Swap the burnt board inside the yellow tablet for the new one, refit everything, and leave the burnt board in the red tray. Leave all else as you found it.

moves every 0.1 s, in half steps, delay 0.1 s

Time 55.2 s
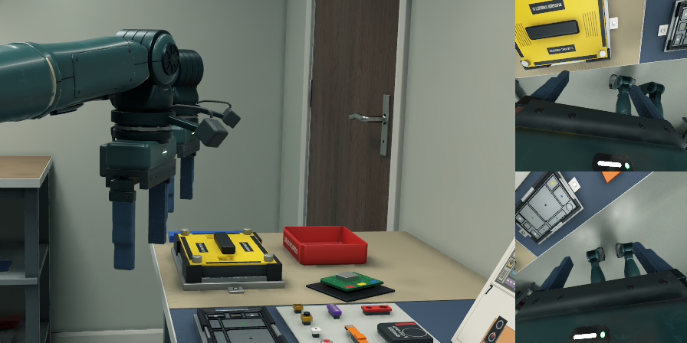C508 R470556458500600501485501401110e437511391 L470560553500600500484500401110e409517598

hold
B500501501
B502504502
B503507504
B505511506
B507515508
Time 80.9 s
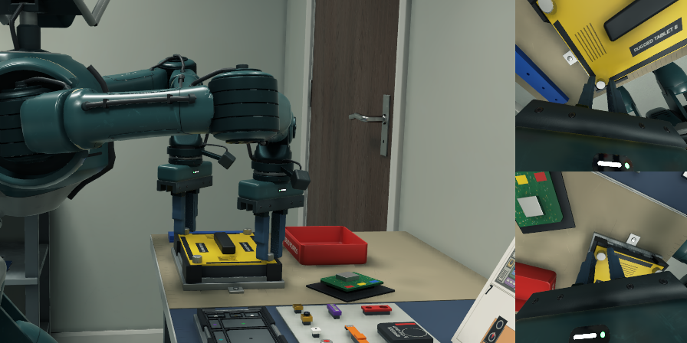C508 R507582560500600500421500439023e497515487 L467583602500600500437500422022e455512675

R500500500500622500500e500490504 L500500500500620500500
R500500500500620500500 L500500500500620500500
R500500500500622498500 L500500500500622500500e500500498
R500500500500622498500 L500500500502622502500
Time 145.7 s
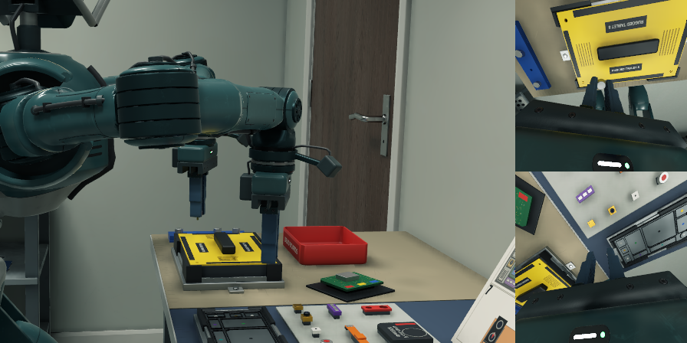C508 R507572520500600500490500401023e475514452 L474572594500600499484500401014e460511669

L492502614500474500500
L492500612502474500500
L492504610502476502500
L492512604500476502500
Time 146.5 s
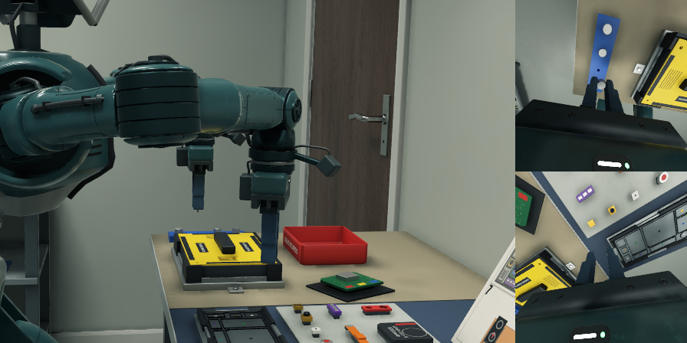C508 R507572520500600500490500401023e475514452 L471579635500600500518500402014e425519695

L500522500500498500500
hold
hold
hold
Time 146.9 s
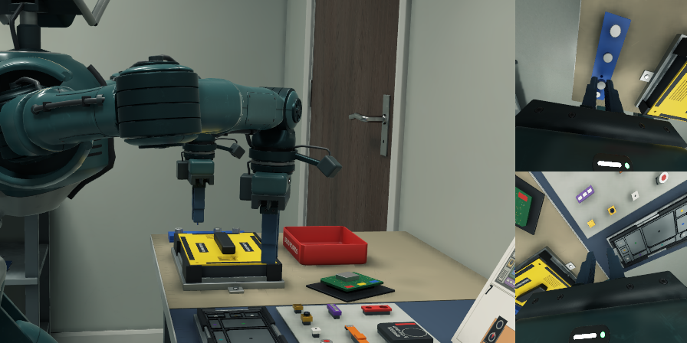C508 R507572520500600500490500401023e475514452 L471584636500600500521500402014e424521695

L500510498
L500520498
L500520500e502500500
L502514500
L502510500
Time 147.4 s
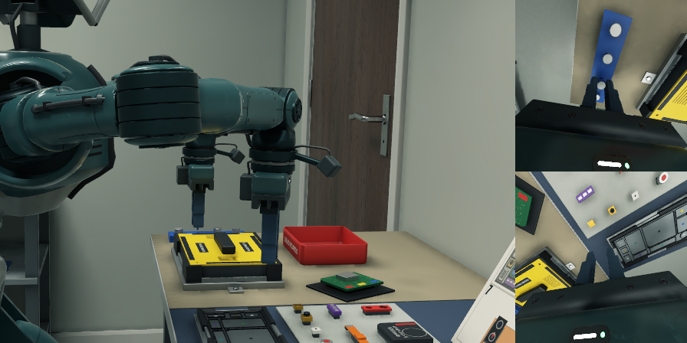C508 R507572520500600500490500401023e475514452 L471587635500600500521500402014e425521695

L500510500
L500510500
L500510500
hold
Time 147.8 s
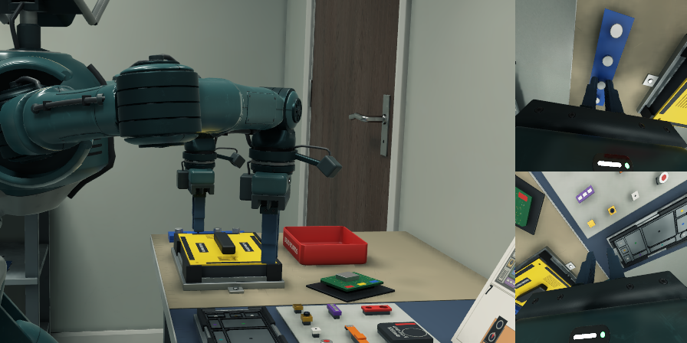C508 R507572520500600500490500401023e475514452 L471590635500600500521500402014e425522694

L500502500
hold
hold
R499500520502494500500 L500500500500500498510
R495502540502488500500 L500500500500500498509
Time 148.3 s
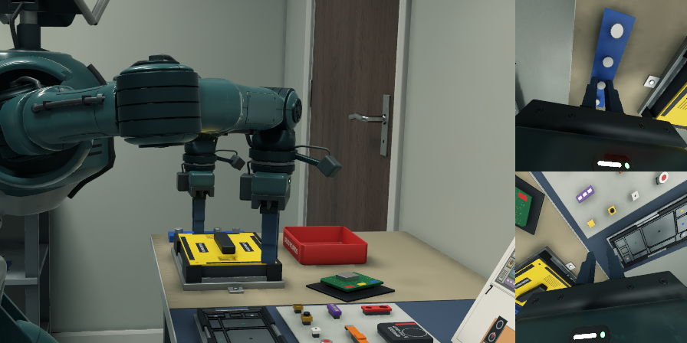C508 R507572520500600500490500401023e475514452 L471590635500600500521500402014e426522694

R495502546500486500500 L500500500500500500500
R495502540500486500500 L500496500
R498500524 L500480500500504500500
L500458498500512500500
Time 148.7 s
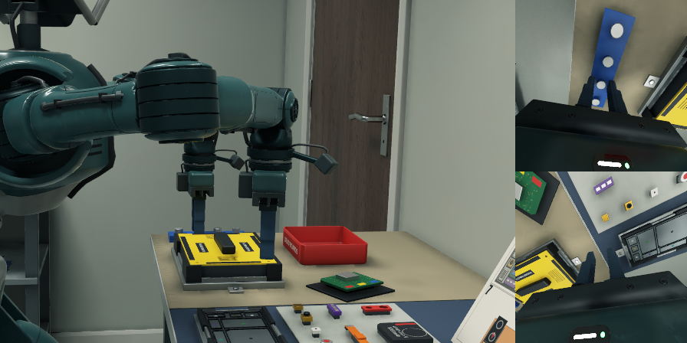C508 R506573528500600500499500400023e480513457 L471590635500600500521500402023e425522695

L501436490500530500500
L506424476500550500517
R500500500 L514436447502566502500e556464474
Re500492502 L524456420502574502500e585466458
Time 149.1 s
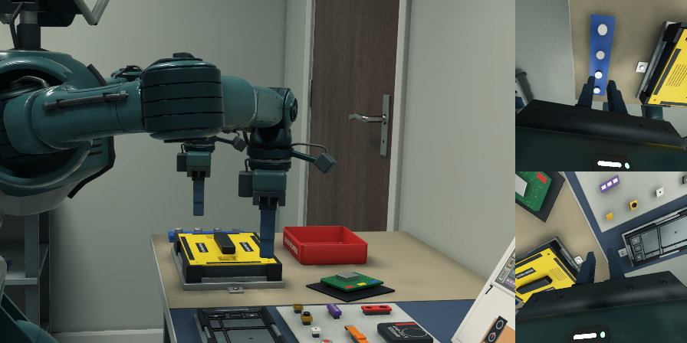C508 R506572529500600500500500400023e481513458 L472578633501600500500500400023e426518694

L529478402500578500500e601474441
L530494394500578500500
L530502392500576500500
L532502392500576502500
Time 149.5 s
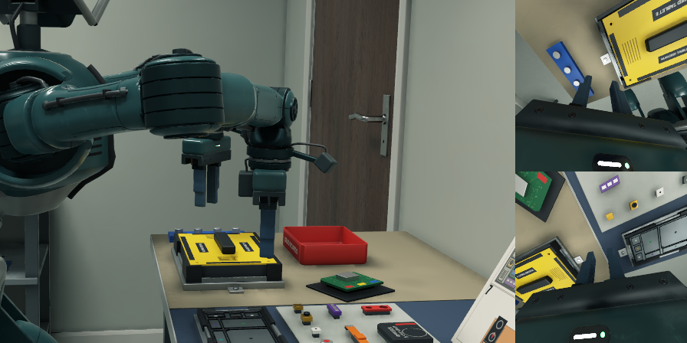C508 R506572529500600500500500400023e481512458 L477572614500600500448501415038e446512683

L532500394500576500500
L530500396500574500500e571496411
L527500408500566500500e556496416
L522502423498554500500
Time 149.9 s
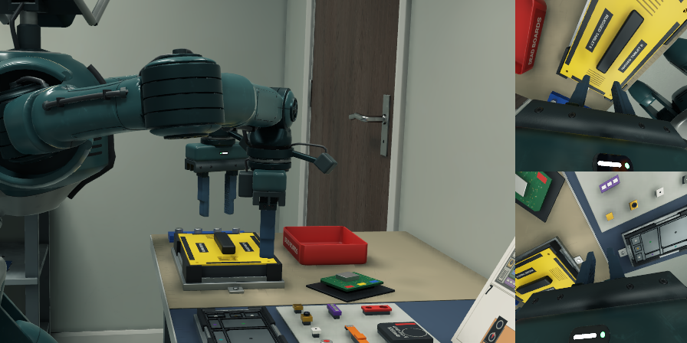C508 R506572529500600500500500400023e481512458 L483573592500600501411500455040e464512665

L514510449498534500500
L508516473498516500500
L505514490
hold
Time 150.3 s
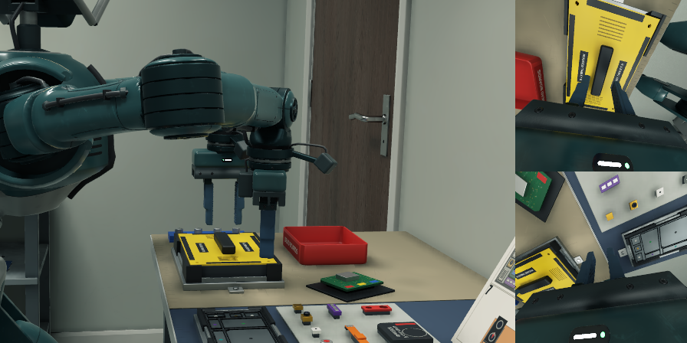C508 R506573529500600500500500400023e481512458 L486574580500600500402500481040e470514654

hold
hold
L500516502
L500532502
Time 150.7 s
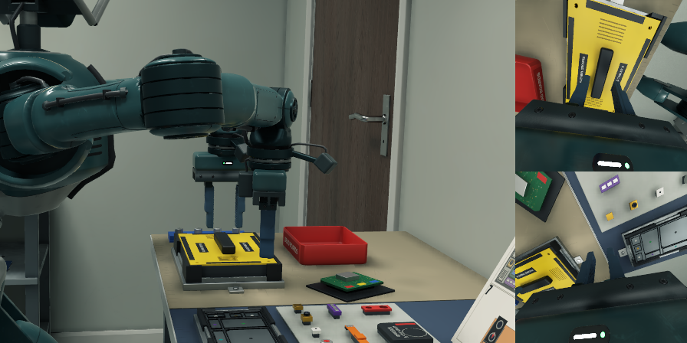C508 R506572529500600500500500400023e481512458 L487575580500600500402500481040e470514654

L500538502
L502532500
L502522500
L500514500502500498469
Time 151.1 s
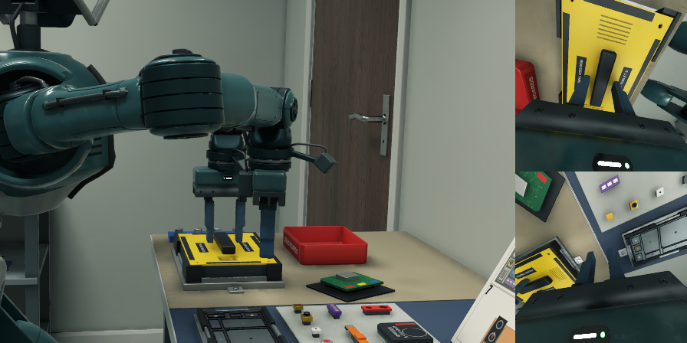C508 R506572529500600500500500400023e481512458 L487582580500600500402500481040e471518654

hold
L500502500500500500500
hold
L500500500
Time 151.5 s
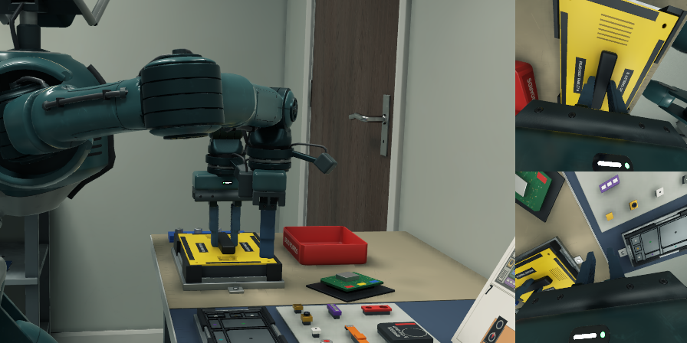C508 R506572529500600500500500400023e481512458 L487584580500600500402500481023e471519653

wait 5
L500498500
L500482502
R498500502 L505464508500496500500
R493500518500498500500 L518464531500480500500
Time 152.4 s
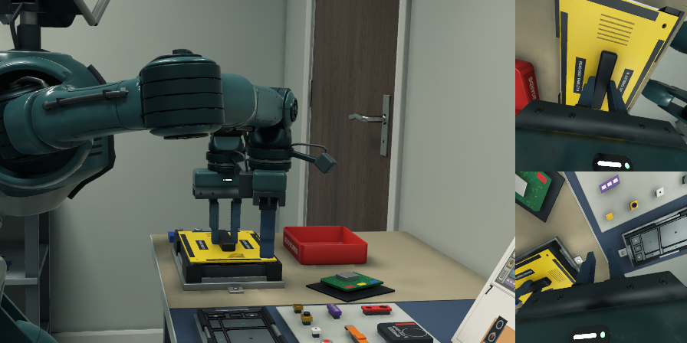C508 R506573529500600500500500400023e481512458 L487581580500600500402500481023e471518654

R487500535500496500500 L530474556500464500500e475480544
R482500557500494500500 L537486573500454500500
R477500571500492500521 L541494577500450500500
R472500584500492500500 L542500579500450500500
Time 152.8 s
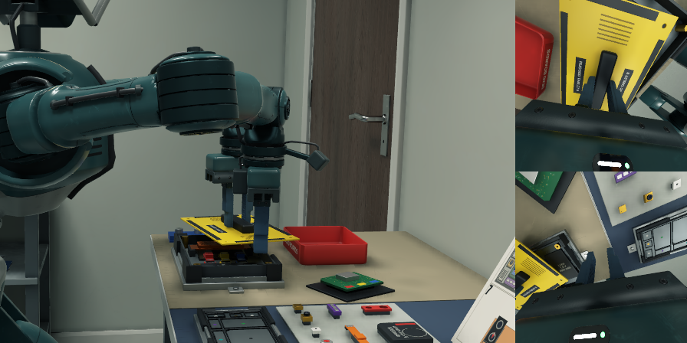C508 R503572537500600500503500400023e484511463 L493577592500600500410500456023e466515661

R469500592500490500500 L542500579500450500500
R465500598500490500500e540484589 L540498579500450498500
R465500598500490500500 L540498579500450498500
R467500596500490500500 L540500579500452500500
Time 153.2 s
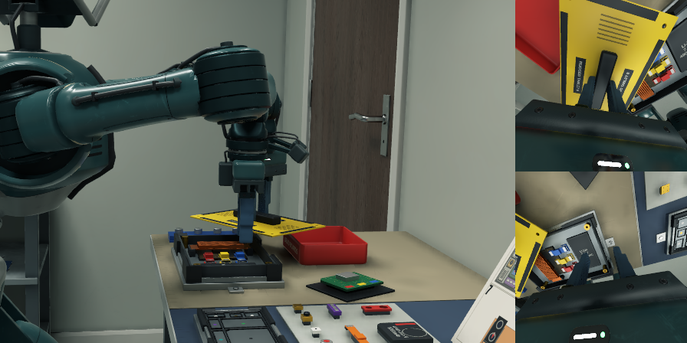C508 R496573557500600500510500401044e493509480 L502577609500600500432500426023e460516670

R469500592502490500500 L541500577500452500500e478496522
R472500580502492500500 L541500577500452500500
R475500568502492500500 L542496577500450498500
R482500551 L542498577500450500500
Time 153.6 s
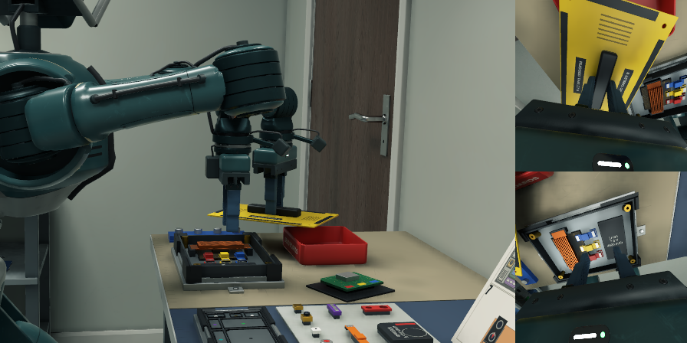C508 R490572575500600500517500401044e498508499 L511577625500600500462500407023e455516675

R489500535500496500500 L542498577500450500500
R495498518 L541500577500452498500
L541502577502452498500
R500500500 L539516571502456500500
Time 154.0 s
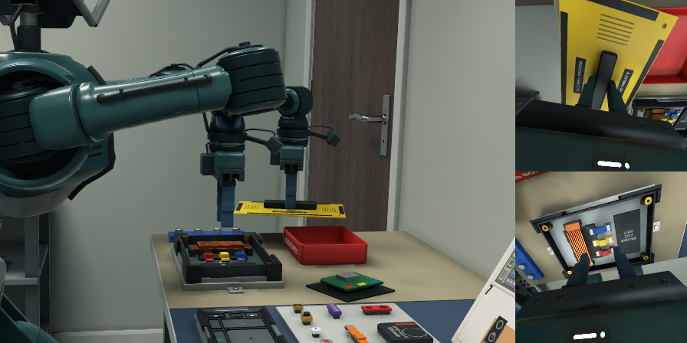C508 R488572581500600499519500402044e499508508 L520577642500600500498500400023e453517677

L534534561500464500500e508514495
L521554538500480500500e504520496
L509562517e504520496
L502554502e502522498
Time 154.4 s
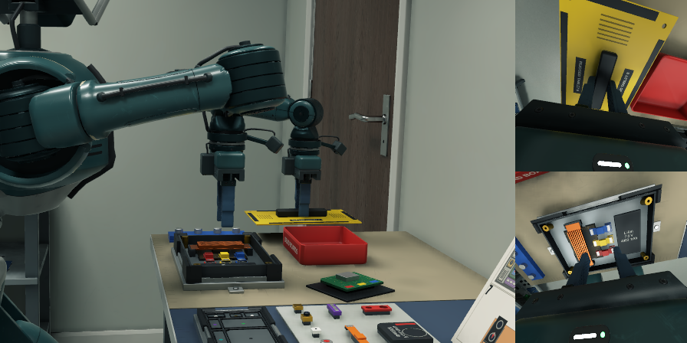C508 R488573581500600500519500402044e499507508 L526585652500600500519500402023e455520677

L500538500500500498500
L500522498
L500514498
hold
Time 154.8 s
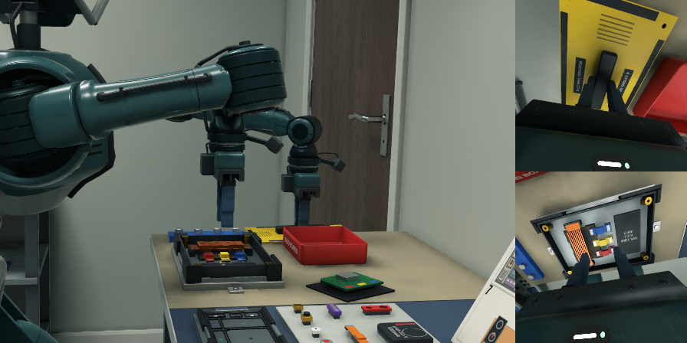C508 R488573581500600500519500402044e499507508 L526593652501600500519500402023e455524676

hold
L500500500
hold
R500500502 L500500500500500500517
R497506514
R494512530
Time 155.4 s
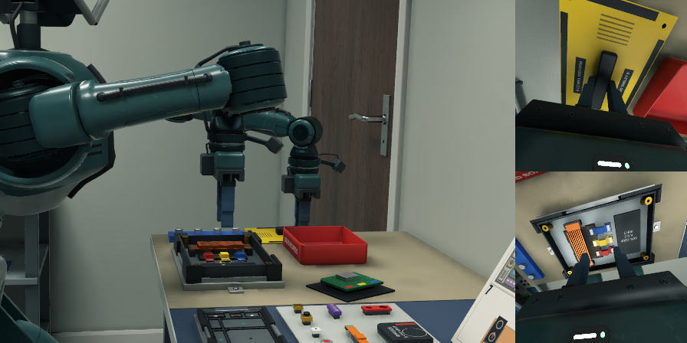C508 R488573581500600500519500402044e499508508 L526593652500600500519500402026e455524676

R491516541
R491518547 L500498500
R493516542 L498480498498502500500
R496512532 L492460493496508498500
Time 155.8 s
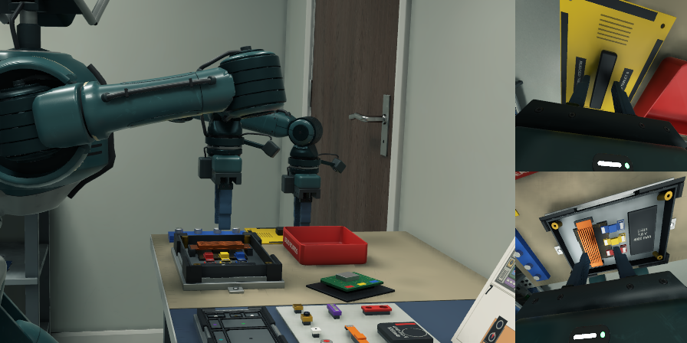C508 R486576589500600500519500402044e499509516 L526593652500600500519500402040e455524676

R497508516 L476448478486530495500
L457450461475554492500
R500500500 L436466445469568486500e436498549
Re498492498 L421484434465574479460
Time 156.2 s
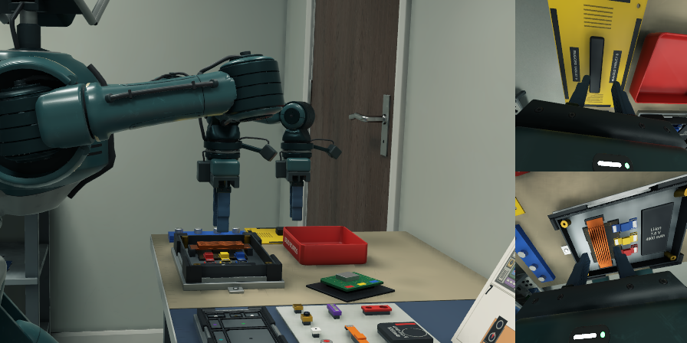C508 R485577593500600500519500402044e498511521 L521584648503599490498490400040e450522681

L413494427466576473500
L413496425466576469500
L413498425468574466500
L413496425469572460500
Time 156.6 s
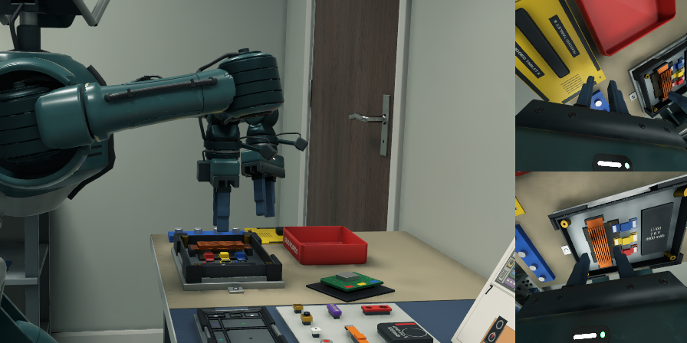C508 R485577593500600500519500402044e498510521 L504581634508593464445474420021e434525691

L415498426469568456500
L421500428471564454500
L441510432475552456500
L462520439481540462500
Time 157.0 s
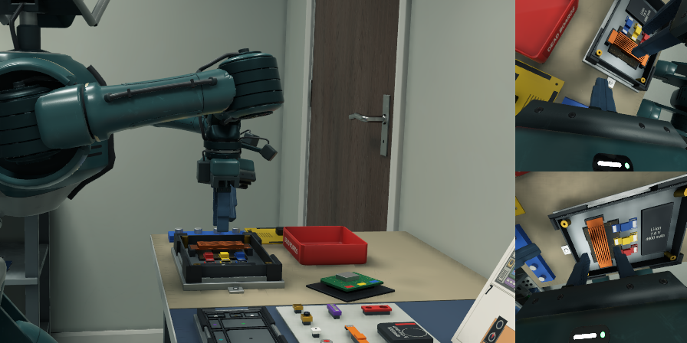C508 R485577593500600500519500402044e498510521 L487580618512579440409485462000e419530696

L481526453488524477500
L494524469e514508495
L501514486
L502504496
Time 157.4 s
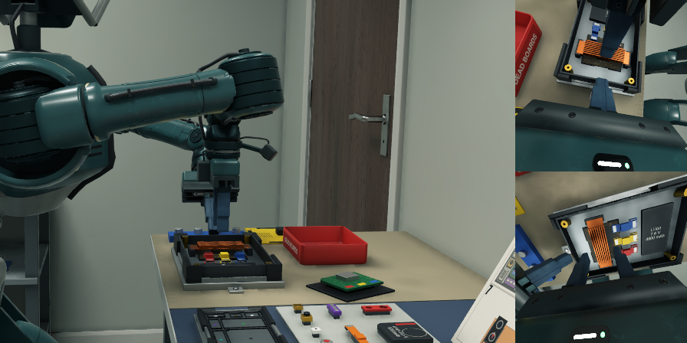C508 R485577593500600500519500402044e498510521 L481584608514571431402500481000e418534696

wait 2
L500502498
L500506494
L503510490
L503512488
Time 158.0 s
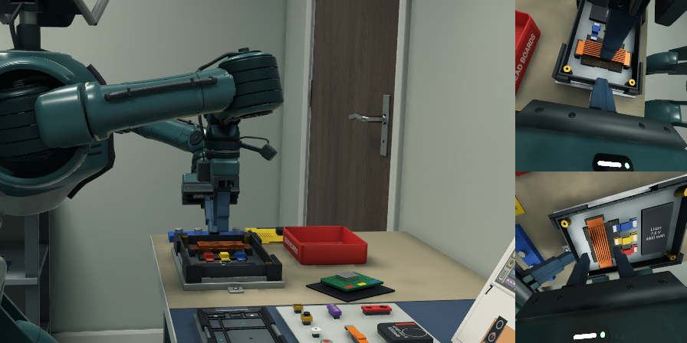C508 R485577593500600500519500402044e498510521 L481585608514571431402500481000e418534696

L503514488
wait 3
L503514486
hold
hold
R502516498
R502532498
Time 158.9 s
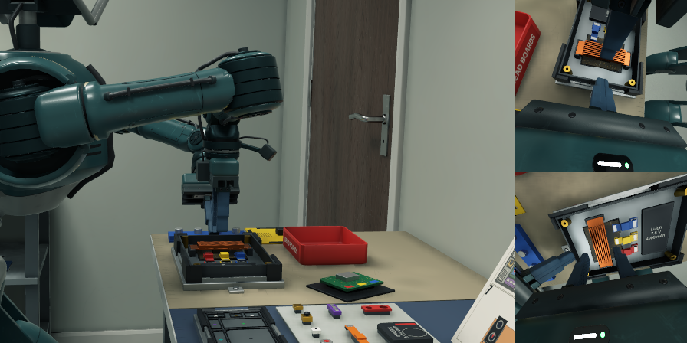C508 R485577593500600500519500402044e498510521 L481585608514571431402500481000e419534696

R502538498502498500500
R502534500
R502524500500500500500
R502514498
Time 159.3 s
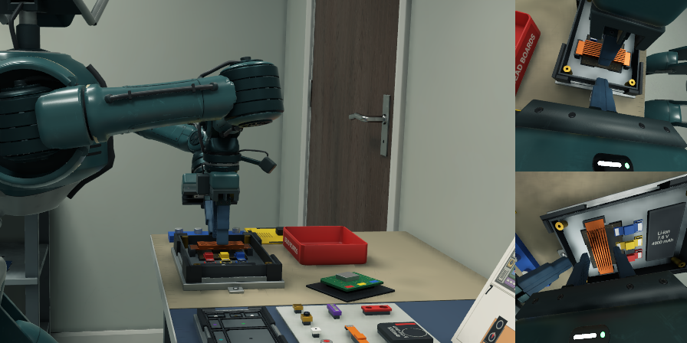C508 R485584593500600500520500402044e499513521 L481585608514571431402500481000e419534696

R502506498
hold
hold
R502500500500500500476
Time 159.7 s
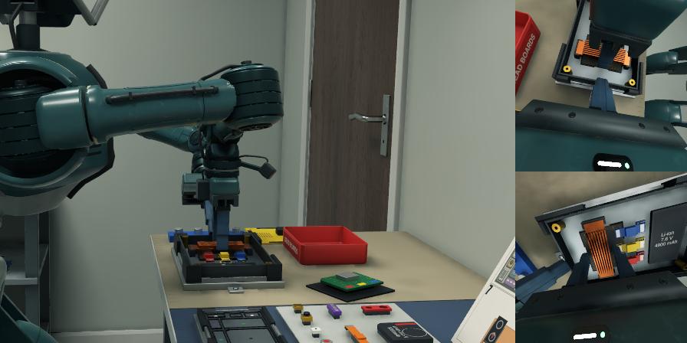C508 R485586593500600500520500402044e499514521 L481585608514571431402500481000e419534696

hold
hold
hold
hold
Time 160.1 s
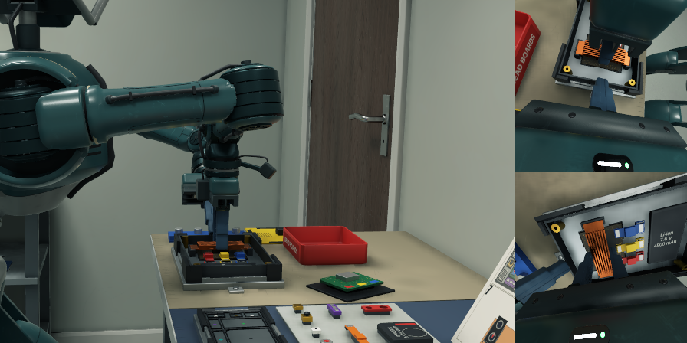C508 R485586593500600499520499402030e499514522 L481585608514571431402500481000e419534696

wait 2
R502498500
R502496500
R502494500
R502490500
R502486500
R502482500
R502484500
R500490498 L503514486
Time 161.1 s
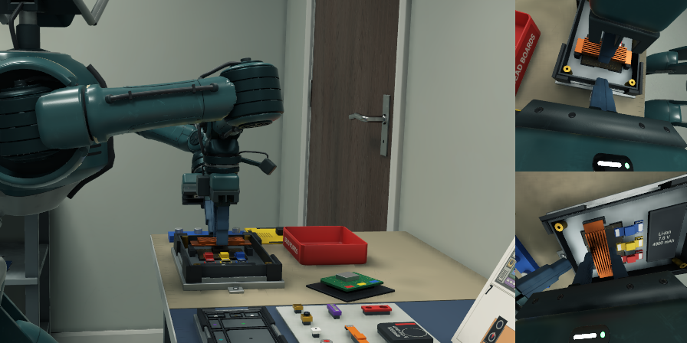C508 R485583593501600500520500402030e499513521 L481585608514571431402500481000e419534696

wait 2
R502500500
hold
R502498498
R505486490
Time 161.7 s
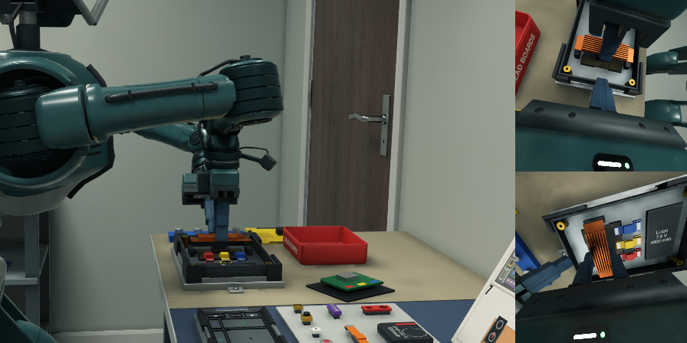C508 R485582593500600500520500402030e498512521 L481585608514571431402500481000e419534696

R510474477
R521476453
R529486430
R536494412
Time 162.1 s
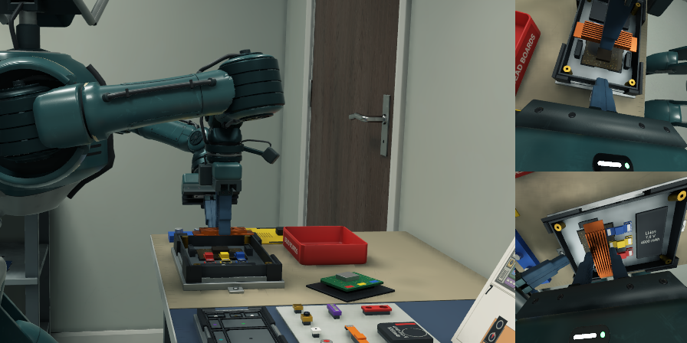C508 R487578589501600500520500402030e499510516 L481585608514571431402500481000e419534696

R541498403
R543502399
R544502397e481502400
R543500399e473498400
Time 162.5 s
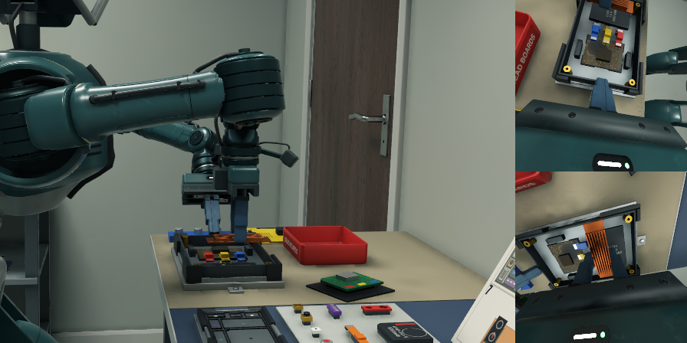C508 R495577569500600500520500402030e498511495 L481585608514571431402500481000e419534696

R541502401e469502407
R539516405e468512417
R536530414
R524550442
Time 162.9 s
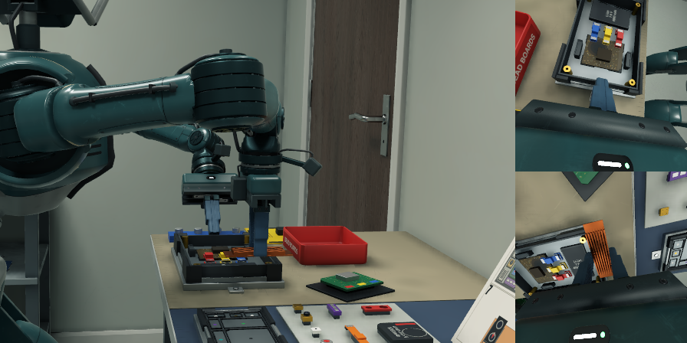C508 R504578549500600500520500402030e492512475 L481585608514571431402500481000e419534696

R512562473
R505558490
R502542498
R502526500
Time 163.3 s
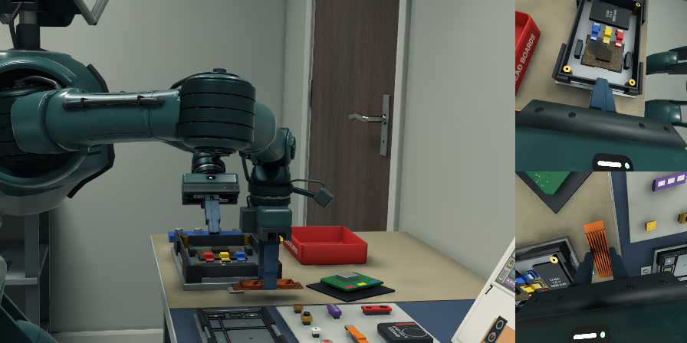C508 R507589541500600500520500402030e490517470 L481585608514571431402500481000e419534696

R502514500
R502506500
R502502500500498500500
hold
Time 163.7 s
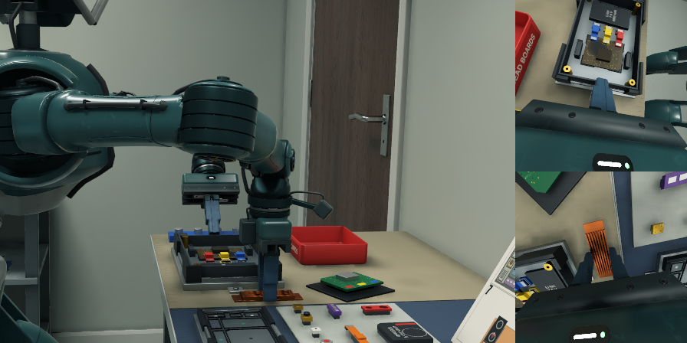C508 R507593541501600500520500402030e490519470 L481585608514571431402500481000e419534696

hold
R502504498502500500515
hold
hold
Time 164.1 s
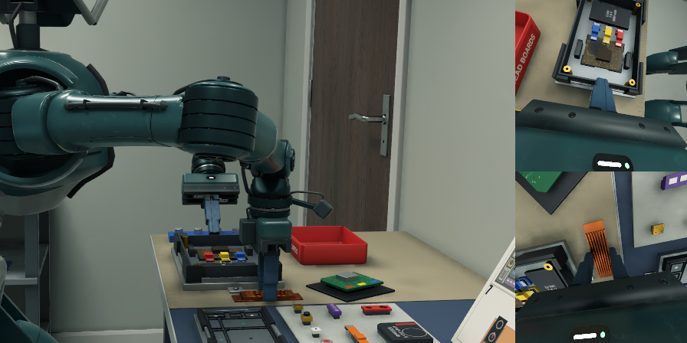C508 R507593541501600500520500402032e490519470 L481585608514571431402500481000e419534696

hold
R500498500
R500482500
R500462500
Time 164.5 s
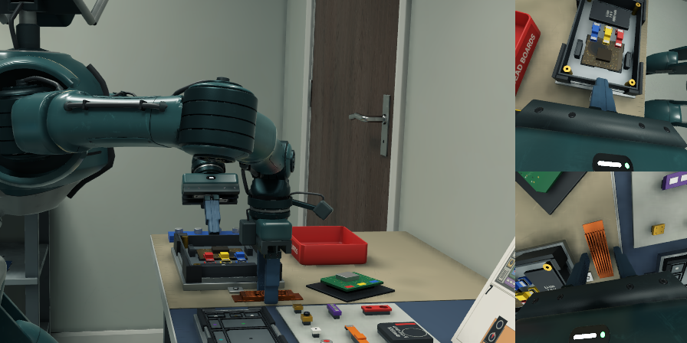C508 R507593541501600500520500402045e490519470 L481585608514571431402500481000e419534696

R497444508
R488434521500500500483e503462516
R471446546
R455466567
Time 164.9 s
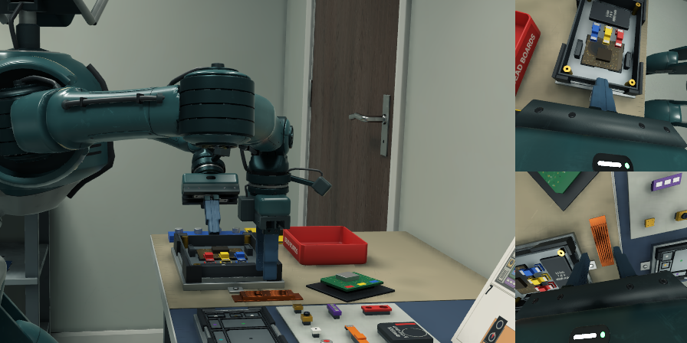C508 R506582543501600500520500402040e490514471 L481585608514571431402500481000e419534696

R446486582500502502500
R442496586
R442500586
R444502582e520488590
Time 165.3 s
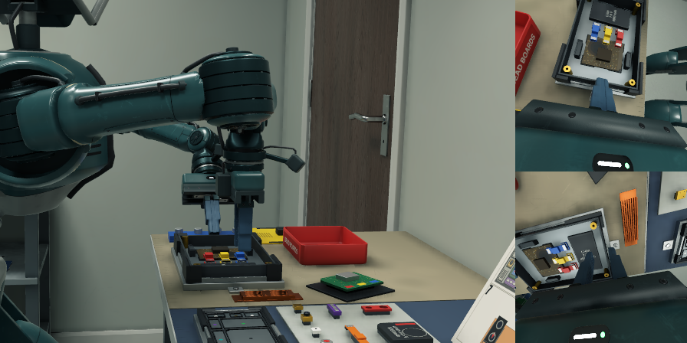C508 R495577559501600500520500402028e495510485 L481585608514571431402500481000e419534696

R450502575
R459502561
R471504546
R482506531
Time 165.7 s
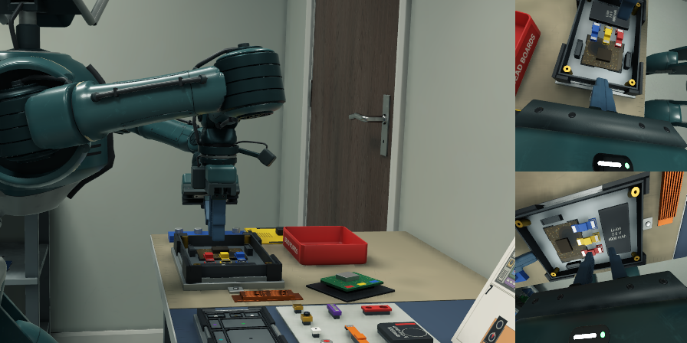C508 R484577575501600500519499402028e499509503 L481585608514571431402500481000e419534696

R493506516
hold
hold
hold
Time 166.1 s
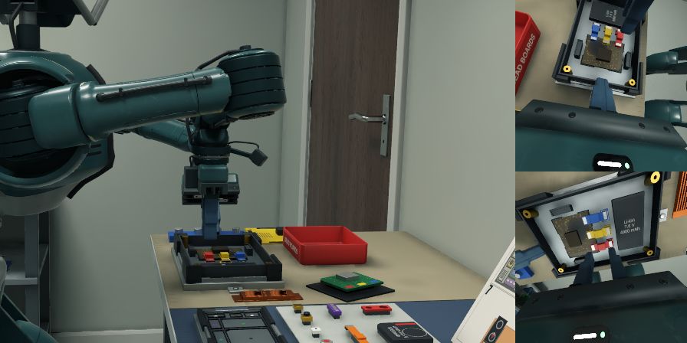C508 R481578579500600500519500402028e499509508 L481585608514571431402500481000e419534696

hold
hold
R502502496
hold
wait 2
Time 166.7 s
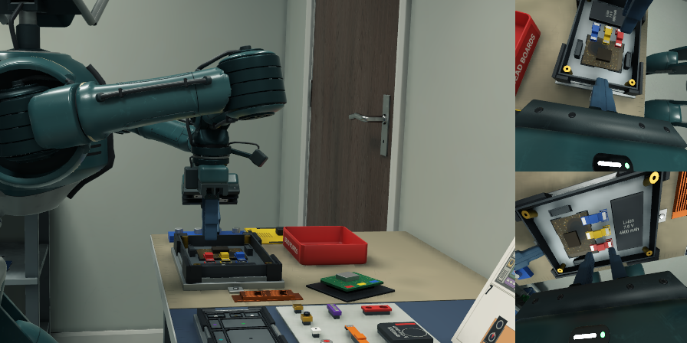C508 R481578579500600500520500402028e499509507 L481585608514571431402500481000e419534696

R502516500
R502532500
R502538498
R502532498
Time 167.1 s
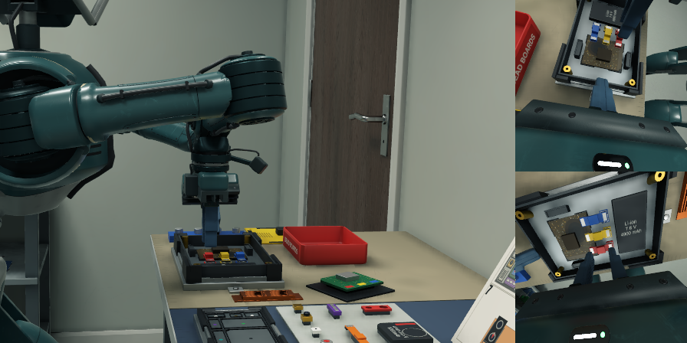C508 R481582579500600500520500402028e499511508 L481585608514571431402500481000e419534696

R502524498
R502514500
R502508500
hold
